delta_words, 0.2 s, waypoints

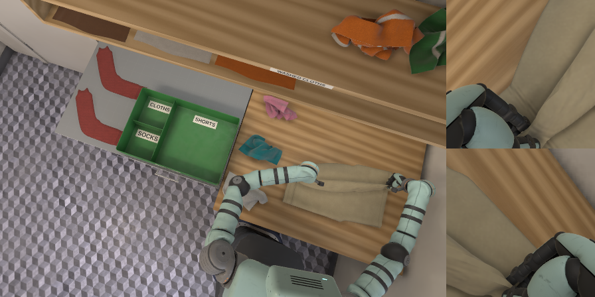R 795 1258 86, -8 94 -33, 23 34 91, 0, tips 11 28 105, 18 39 105, 2 42 105. L 356 1259 116, -12 87 -48, -21 -50 -84, 1, tips 14 -30 105, 18 -44 106, 3 -43 104. Base. Camera 2073, 0 98 21, 100 0 0

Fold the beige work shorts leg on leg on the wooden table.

R right 0 open 31t501486500i501526502m500525501 L right 0 tipaway 0 open 29t499516499i499479501m500479501 B500500500
